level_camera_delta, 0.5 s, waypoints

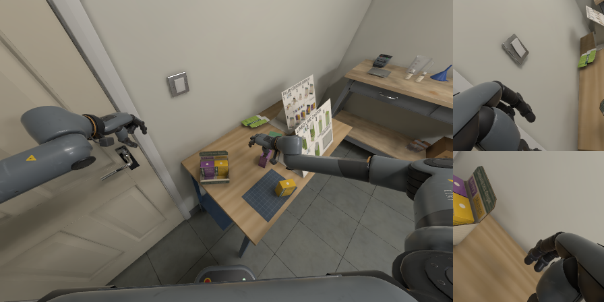R 165 585 527, -2 95 30, -68 -23 69, 71, tips 17 3 124, 28 91 125, 6 91 125, -17 91 121. L -313 366 390, 6 97 24, -19 25 -95, 24, tips 17 -19 124, 26 -74 125, 6 -44 75, -13 -41 67. Base. Camera 739, 0 75 66, 100 0 0

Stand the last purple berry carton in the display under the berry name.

R559518519500484494502t500498500i500500500m500501500r500500500 L500500500500500500499t500500500i499500500m500500500r500500500 B500500500
